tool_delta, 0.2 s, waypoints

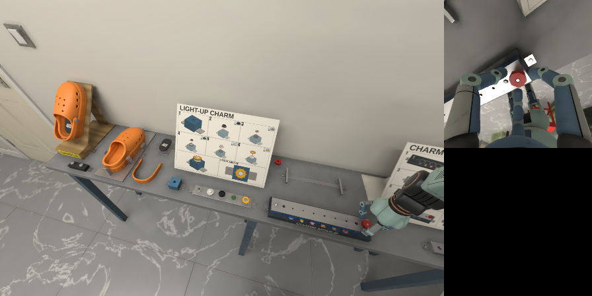R 515 670 226, 0 100 0, 23 0 -97, 43, tips 0 -30 147, 25 15 147, -25 15 146. Base. Camera 730, 0 76 65, 100 0 0

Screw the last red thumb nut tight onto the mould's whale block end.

R500500492500500500499t500499499i500500500m500500500 B500500500
